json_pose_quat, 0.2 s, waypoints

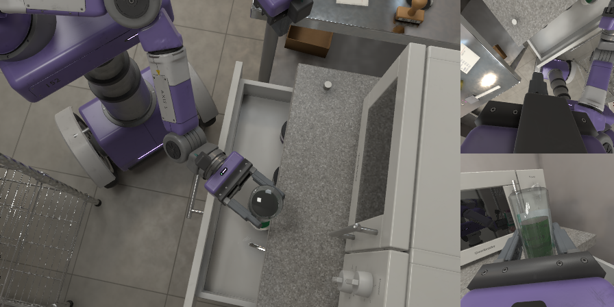R 626 106 235, 95 27 17, 28 -96 -3, 60. L 377 295 371, 0 0 -100, 0 -100 0, 0. Camera 675 -11 1040, -22 14 -97, 56 83 0
{"right": {"position": [0.626, 0.106, 0.235], "rotation": [0.118, -0.640, -0.077, -0.756], "gripper": 0.060}, "left": {"position": [0.377, 0.295, 0.371], "rotation": [0.000, 1.000, 0.000, -0.001], "gripper": 0.000}}

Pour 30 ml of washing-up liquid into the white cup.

{"right": {"position": [0.629, 0.098, 0.233], "rotation": [0.145, -0.644, -0.045, -0.750], "gripper": 0.050}, "left": {"rotation": [0.000, 1.000, 0.000, 0.000]}}
